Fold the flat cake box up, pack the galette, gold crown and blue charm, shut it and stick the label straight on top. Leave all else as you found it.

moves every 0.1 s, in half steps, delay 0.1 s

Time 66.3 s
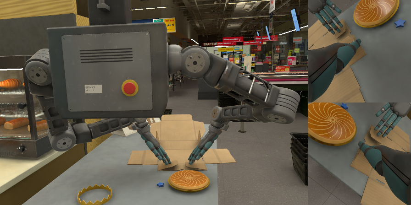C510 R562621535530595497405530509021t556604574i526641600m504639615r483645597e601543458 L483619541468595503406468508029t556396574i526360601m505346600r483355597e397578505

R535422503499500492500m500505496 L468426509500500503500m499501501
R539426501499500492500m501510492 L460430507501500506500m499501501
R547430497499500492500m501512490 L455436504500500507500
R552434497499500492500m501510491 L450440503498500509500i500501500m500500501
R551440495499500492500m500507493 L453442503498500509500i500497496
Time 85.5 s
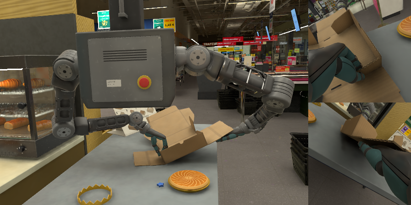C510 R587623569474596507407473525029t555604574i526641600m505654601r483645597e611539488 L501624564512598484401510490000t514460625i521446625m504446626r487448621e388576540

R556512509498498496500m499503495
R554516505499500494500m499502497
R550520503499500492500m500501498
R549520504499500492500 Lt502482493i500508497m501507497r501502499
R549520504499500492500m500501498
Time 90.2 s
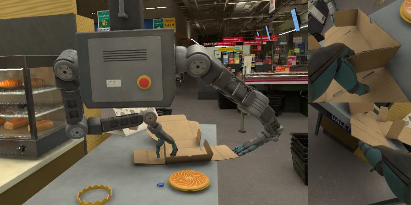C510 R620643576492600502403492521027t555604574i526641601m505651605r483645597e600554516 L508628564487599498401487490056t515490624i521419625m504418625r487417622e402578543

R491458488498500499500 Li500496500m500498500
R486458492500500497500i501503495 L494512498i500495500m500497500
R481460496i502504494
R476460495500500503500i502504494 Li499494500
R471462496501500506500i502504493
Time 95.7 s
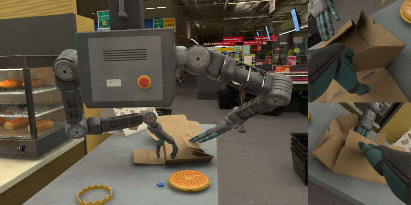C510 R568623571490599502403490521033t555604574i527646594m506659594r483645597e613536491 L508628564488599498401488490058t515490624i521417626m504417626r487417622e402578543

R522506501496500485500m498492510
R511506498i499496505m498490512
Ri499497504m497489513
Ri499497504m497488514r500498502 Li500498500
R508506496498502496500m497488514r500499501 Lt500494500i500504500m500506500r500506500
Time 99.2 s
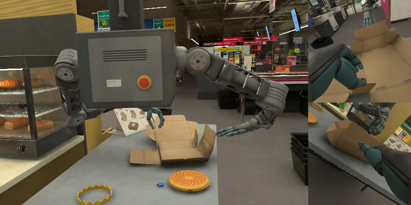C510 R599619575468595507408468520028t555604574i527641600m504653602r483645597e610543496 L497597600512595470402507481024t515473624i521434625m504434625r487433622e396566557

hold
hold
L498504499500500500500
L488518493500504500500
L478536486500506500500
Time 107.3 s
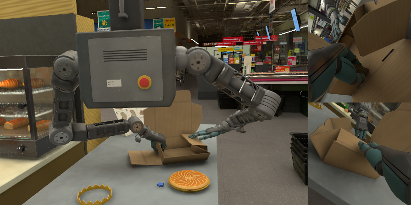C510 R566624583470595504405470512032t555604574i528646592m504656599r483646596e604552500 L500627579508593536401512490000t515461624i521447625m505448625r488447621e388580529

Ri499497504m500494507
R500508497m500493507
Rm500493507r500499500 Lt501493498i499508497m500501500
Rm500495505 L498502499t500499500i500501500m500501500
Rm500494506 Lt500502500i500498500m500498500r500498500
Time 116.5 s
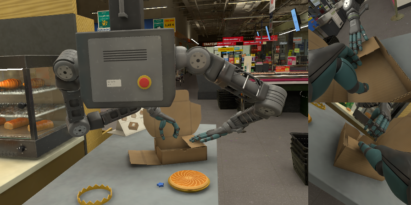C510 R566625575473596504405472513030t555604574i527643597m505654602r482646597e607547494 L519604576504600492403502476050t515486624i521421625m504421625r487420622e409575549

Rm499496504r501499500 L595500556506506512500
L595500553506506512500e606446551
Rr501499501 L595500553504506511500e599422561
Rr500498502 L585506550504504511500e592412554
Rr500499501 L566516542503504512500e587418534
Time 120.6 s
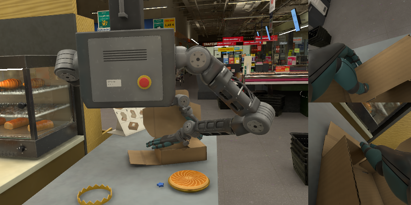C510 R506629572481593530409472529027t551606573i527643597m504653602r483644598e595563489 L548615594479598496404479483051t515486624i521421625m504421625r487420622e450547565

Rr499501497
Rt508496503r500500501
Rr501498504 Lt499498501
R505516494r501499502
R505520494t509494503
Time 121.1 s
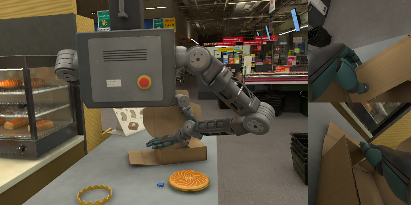C510 R506629572481594530409472530028t553605574i527643597m504653602r482645598e595563489 L548615594479598496404479483050t515486624i521421625m504421625r487420622e450547565

Lt499498500
R505518494t510493504 Lt498498500
hold
Rt510493505
Lt498498499
R503518490500500497500
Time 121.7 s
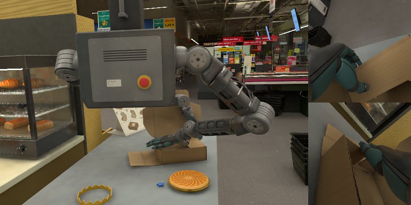C510 R506629572480594529409471530029t555605573i527643597m504653602r483645597e595563490 L548614594479598496404479483050t515486625i521421625m504421625r487420622e450547565

R503516490494502501500t507494505
R501514488492504501500t507494505
R501512488492504501500t507494504
R500510490490504503500
R500508493492504504500
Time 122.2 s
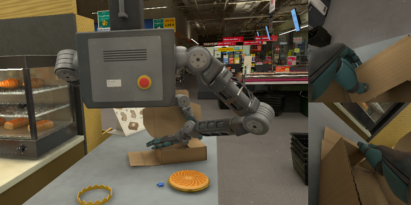C510 R505630571477595522412470536031t558602576i527643597m504653602r483645597e595564490 L548615594479598496404479483050t515486624i521421625m504421625r487420622e450547565

R501506496496502502500t506496502
Rt501498502r499499501
Rt500499501
hold
Rt500500501
R500508493494502501500t498501500
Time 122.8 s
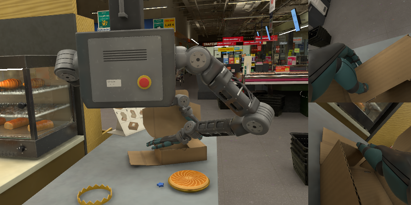C510 R505630571475595519413469538033t558601577i527643597m504653602r482645597e595564490 L548615593479598496404479483050t514486624i521421625m504421625r487420622e450547565

R500508487488506503500t498501499
R500508487485508506500t500501498 Lt500498500
R498508489485506506500 Lt500498501
R500508493490504503500t498502499
Rr500498503
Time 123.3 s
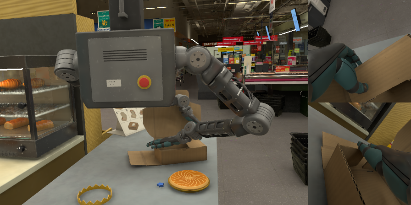C510 R504630568471595511417469545031t559602575i527643597m504653602r482647595e594564489 L548615593479598496404479483050t514486625i521421625m504421625r487420622e450547565

Rt499501499 Lt500498500
Rt497501500r500497504
R502504501497500498500r500496506
Rr500495506
R503506500496502499500t498500500
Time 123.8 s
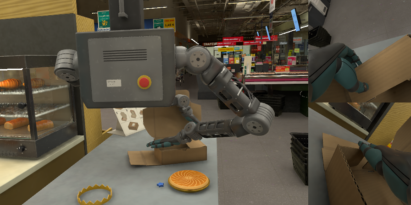C510 R504630568470595511417469546029t556604574i527643597m504653602r483647595e594564489 L548615593479598496404479483049t515485625i521421625m504421625r487420622e450547565

R502508497492502501500t497500500r499495505
R502508494492502501500t497501501 Lt501499499
R502506497493502500500t500500501
Rt499500501r498497504
Rt497500501 Lt501499500
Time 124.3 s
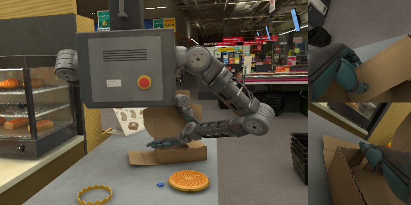C510 R504630567469595508418469548029t554605574i527643597m504653602r483644598e594564489 L548615593479598496404479483050t515485624i521421625m504421625r487420622e450547565

hold
Rt497501501r498497504
Rt499500500r498496504 L498506499501500498500t500489500i500510500m500510500r501511500
R503508500 L493516500502498494500t500488500i500512500m500511500r501512500e481504508
Rr498495505 L490526500502498491500t500492500i500508500m500507500r500507500e474506511
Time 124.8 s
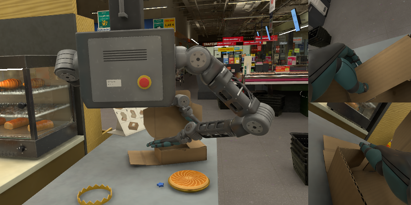C510 R504630567469595508418469548028t552605575i527643597m504653602r483646597e594564489 L548615593480598496404479483048t515485624i521422625m504422625r487422622e450547565

Rr498497503 L492532501502500491500t501491498i499502499m500498499r500501499e482510504
L493536500502500491500t502483496i499504498m500499499
Rt502500500 L497532500502498491500t501491498i500501499m500498499
Rt503500500r499498503 L502528501502498491500t500497500i500503500m500502500r500502500
Rt502500500 L503524502502500494500r500501500
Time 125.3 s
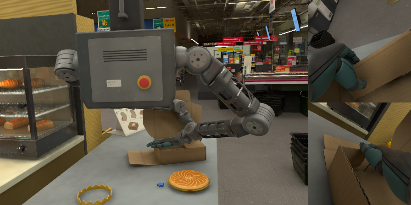C510 R504631567469595508418469548029t552605574i527643597m504653602r481644598e594564489 L548621594488599498402488482032t515474623i521428624m504426624r487427621e446550565

Rt502499500r500497503 L502518501501500496500t500499501i500501501
Rt502499500r500495505 L502514501501500496500
R507500500502498494500t501500500r500495505 L500510500501500496500
R513486502514492488500t501500500r500497503
R518476506524488485500 L500504500t501496499i500503499m500502500
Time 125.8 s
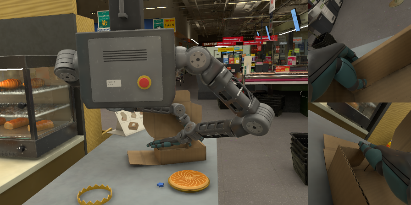C510 R504630567471595510417470546029t556604574i527643597m504653602r482643600e595563489 L549624594493600498402493482031t515474624i521430625m504428624r487428621e446552564

R521470508526486485500t501499500r500502498 Lt501495499i500504499m500503500
R525470506526488485500r501503497 Lt501494499i500504499r500501500
R538474503522490487500t499500500 Lt501493499i500504499m500502500
R558480496514492491500 Lt501492499i500505499m500503500
R580486492t499501500 Lt501492498i500506499r500501500
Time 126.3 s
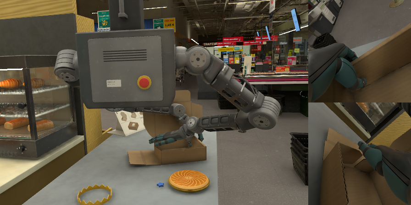C510 R511623569481594528409473531030t556603574i527643597m504653602r482644598e601557488 L549624594493600498402493482027t515472623i521430625m504430624r487429621e446552564

R596490494e552410501 Lt501491498i500508499m500504499
R602492501 Lt501490497i499508498m500505499r500501500
R600496507 Lt501489497i499509498r500502500
R598498513498496499500t501500500 Lt501487496m500504499
R592500514494490501500 L500502500501500496500t501487496r500502500
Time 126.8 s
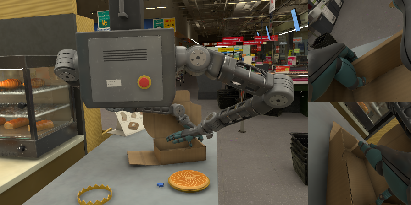C510 R538620569482594529408473528029t556604574i527643597m504653602r483645598e613534487 L549625594493600499402493482021t515470623i521434624m504433624r488431621e446552564

R585504513489482502500 L497506500504500485500t501485496i500508498m500504499r500502500
R578510513485476504500t497501500 L494512501506500475500t501488497i500507499m500503500
R572512514482474504500 L491516498505500469500t501490498
R572514511480472503500 L491520498505500469500t501492498i500506499
R573514512480470503500t501500500 L491522498506500472500t500495499i500505499m500503499
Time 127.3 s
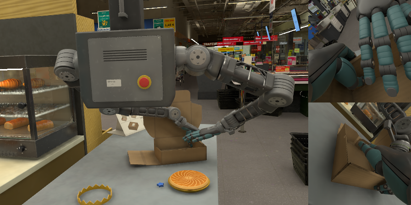C510 R559622572475596514405473513029t554605574i527643597m504653602r483645598e611540490 L549625594513599502402513482021t515468623i521433625m504432625r487432622e435558563

R560512510483476502500 L492524497505500476500t501496500i500505499m500502499
R529506504490488500500 Lt501498501i500505499
Rt501499500 Lt501496500i500507498
R501502496 L495520496500498500500t501493499i500509497m501505498
Rt499500500 Li500510497
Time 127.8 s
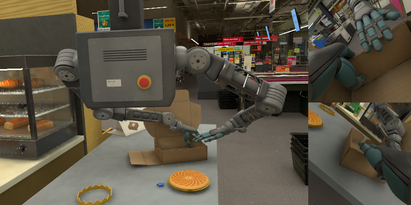C510 R569624573472596501404472503029t556604574i527643597m504653602r483645598e609545496 L549625594525597505405526483021t515467622i521431626m504430626r487430622e431561562

Rt499500500 Lt501491499i499511497m500506498
L495520496t501489498i499513497m500508498
Lt502488497r500505499
hold
R498500496 Lt502490498r500504499
hold
Lt501492498i500512497m500507497
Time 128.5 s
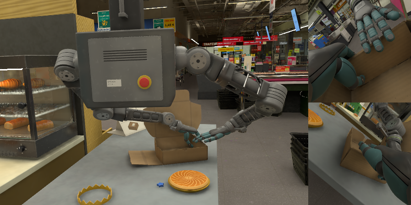C510 R569624572473596501404473503029t555604574i527643597m504653602r483645598e609545496 L549625594525597505405526482021t515466621i521430626m504430626r487429622e431561562

Lt501492499m500507498
Lt501493499i500511498
Lt502490498i500513497
L495520496t503481493i499518494m501510496r501506498
L500520497t503479492i499519494m501511496
L501520498i499519494
L501520498t503480493
R500500497 L502518497499500502500
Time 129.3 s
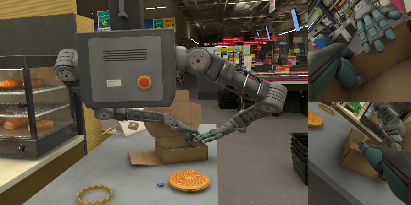C510 R569624572473596501404473503029t555604574i527643597m504653602r483645598e609545496 L550625594525597505405526482016t515463620i521432625m504432625r488430621e432561562

L502518497498500503500
L504518498498500506500
L502518497498500509500
hold
hold
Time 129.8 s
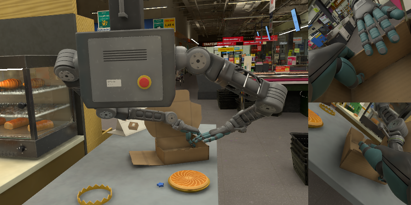C510 R569624572473596501404473503029t555604574i527643597m504653602r483645598e609545496 L552626595522597504404522482011t516461620i521434624m504434624r488433621e435560562

hold
hold
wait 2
L495518496500500500500
L495518496500500497500
L495518496500500497500
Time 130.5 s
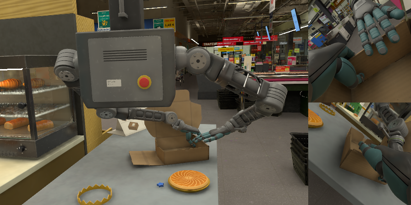C510 R569624572473596501404473503029t555604574i527643597m504653602r483645598e609545496 L552626595523597505404524483011t516460620i521435624m504434624r488433621e435560562

hold
hold
hold
L498516496496500515500
L500514497494500528500
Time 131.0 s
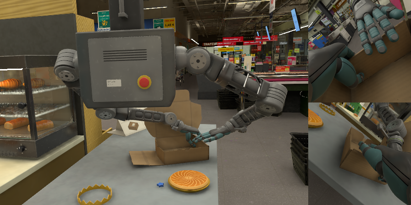C510 R569624572473596501404473503029t555604574i527643597m504653602r483645598e609545496 L552626595524597504405524483010t516459620i521435624m504434624r488433621e436560562

L501514496493498530500
L498512496495498524500
L495514496496500515500t502484493i500513496m500504499r500502500
Lt502482492i500515496m500506499
hold
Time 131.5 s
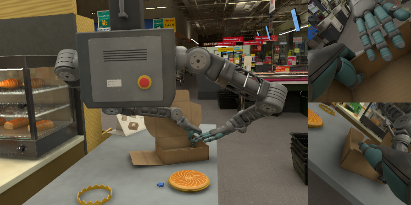C510 R569624572473596501404473503029t555604574i527643597m504653602r483645598e609545496 L552625595507600501402507482010t516460621i521436624m504436623r488435621e443555563

hold
hold
L491518496501500488500
L488520493506500472500e454530495
L485524494506500465500t502480491i499514496m500505499r500502500
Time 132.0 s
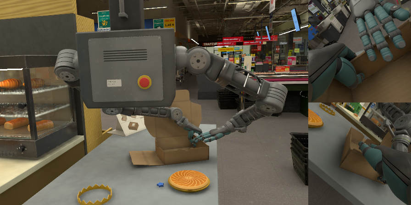C510 R570624572473596501404473503029t555604574i527643597m504653602r483645598e609545496 L552625595514599502403514482008t516460620i521437624m504437624r488436621e438558563

L488526493507500468500
L489524494504500481500t502483494i499516495m500508498
hold
Li499516494m500508497r500503499
Lt503484493i499515495m500507498
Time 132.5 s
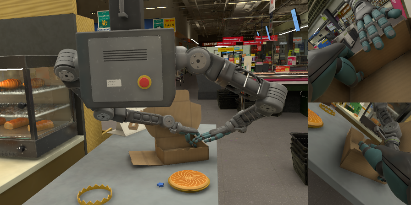C510 R569624572473596501404473503029t555604574i527643597m504653602r483645598e609545496 L552626595533594506407534483003t515456620i521438624m504438624r488436621e432562561

hold
hold
R503518502499496502500
R509532504499494502500
R506532505500494500500
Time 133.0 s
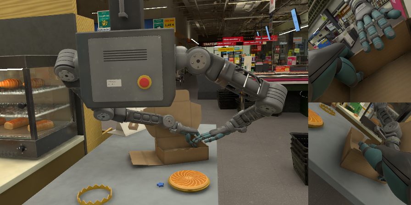C510 R570625572472596501404472502029t555604574i527643597m504653602r483645598e608546496 L552626595533594506407533483003t515456620i520438624m504438625r488436621e432562561

R502524501t503499500 L492522497
R501526498
R502530497t502498503r499499502 L492524497
R502534494t499499505r498497503
R502536494t500497507 L491526496
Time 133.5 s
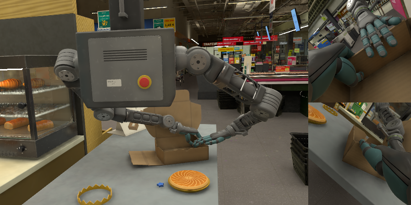C510 R570630574470595500405470499027t557606568i527644596m504653602r484649593e605551499 L552626595533594506407534483003t516457620i520438624m504438624r488437621e432562561

R502534494t498497508r497493508e499504504
R502532494500502490500t499495509m500499502r497496505
R503530492t499495511i499498503r497496505
Rt498494512m500498503r496495506
Rt498494513i498497504m500497503
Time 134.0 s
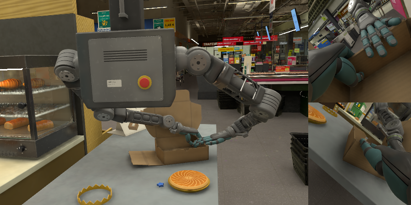C510 R570630574468595500405468499029t557607567i527646594m505656599r484648593e605551500 L552626595533594506407534483004t516457620i520438624m504438624r488437621e432562561

R502532497t497494513i498496505r496495507 L490524500 B499500500
R503532502t497494513m500497504r496494507 L492526504 B496500500
R506532509t497493514i499496505m500497503r497492509 L493526510 B493501500
R508534513t497493514r497492510 L494524515 B491502500
R507534518t496493514i499496504m500498502r497491510 L494524518 B489501500
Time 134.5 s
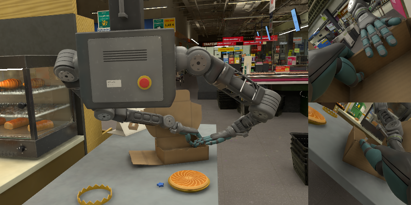C510 R570630574467595499406467499027t557606569i527644596m505653603r483646596e603553500 L552626595533594506407533483004t516457621i520439624m504439624r488437620e434561559

R507534520i499497504m499499501 L493524522 B487501500
R509536522t496493514i499497503m500501499r497489511 L495524524 B485502500
R506536522m500502498 L493526522 B485503500
R509538522i499498502 L495526521 B485503500
R506538519i500499501r498493508 L493526520 B486502500
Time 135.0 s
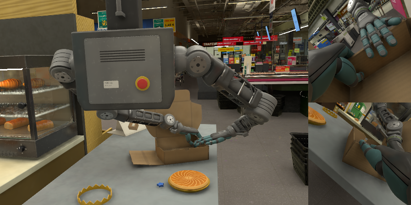C510 R571629574467594499406467499026t556606570i526642599m504652603r482644598e599555499 L553626595533594506407533483004t516457620i520439624m504439624r488437620e438559553

R507538518t497493513r498492508 L492526517 B487501500
R505538514t497493512i500499500r498493508 L490526513 B489501499
R506538509i500500499 L491526508499500502500 B491502499
R505538504 L490526503 B493501500
R502538497i500501499r498492509 L490526497 B496500500
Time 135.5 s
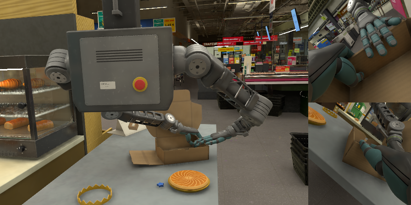C510 R571630574467594499406467499027t556606570i526641598m504654602r482646596e595557499 L553626595533594506407533483004t515457620i520438624m504439624r488437620e445556543

Rr497492509
R500538490t496493513i500501499r498492509
Rt496493513i500501499
hold
Rt496493513
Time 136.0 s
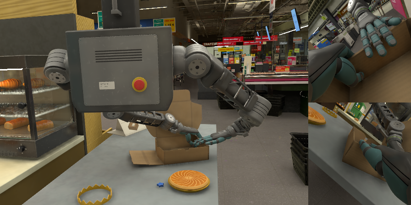C510 R571630574467594499406467499028t557606570i526643597m504654602r483645597e594557499 L553626595533594506407533483004t515457620i520439624m504439624r488437620e446556543

Rr498491509
hold
Rt496493514r497491509
Rr497490509
hold
R498508493501500498500r498490509 L495506494
R499524492500502493500r498490509 L490516490
R503542492504504485500t497493511r499494506 L488526489e497504498
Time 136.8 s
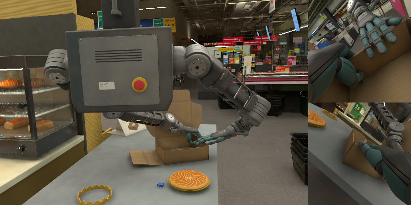C510 R570628574465594497406465499029t555604575i526643597m504654602r481638603e594557500 L553626595532595506407532483004t515457621i520438624m503439625r488437621e445556543

R506544492505504484500r500496504 L488526489
R503542490t496494511r499495505 L487526488499500502500
Rr499494506
Rt496493513
Rr498494506 Lt502489495i500510497m501504498r500501500
Rr498494506 Lt500497499i500502500m500501500
Lt500502500i500498500m500498500r500498500
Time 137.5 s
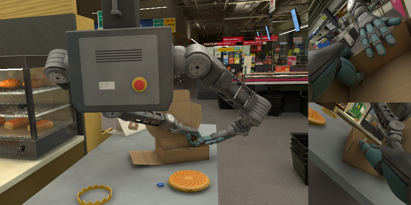C510 R571629574467594499406467499028t556605571i526643597m504654602r483643599e594557499 L553626595532594506407533483004t515458620i520438624m504439624r488437621e445555544

Rr498495506 Lt500504500i500497500m500497500r500496500
Lt500510502i500494500m500494500r500495500
Rt495493513r498495506 Lt500515503i501494500m500493500r500494501
Rr498495506 Lt500513503i501494501m500495501r500496501
Lt500509502
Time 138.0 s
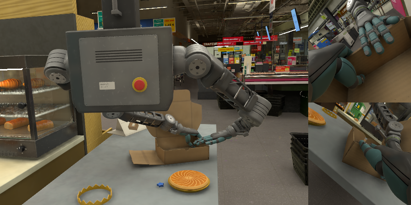C510 R571629574467594498406467499028t556605571i526643597m504654602r482645597e594557499 L552628595532594505407533483023t515468622i520428625m504431625r488431621e445556544

Lt500509503i501498501
Rr499495506 Lt500511503i501500500
Lt500512503i501501500
Rt495493514 Lt500514503
R500530490r499494507 L492506494499500504500t500516503i500502500
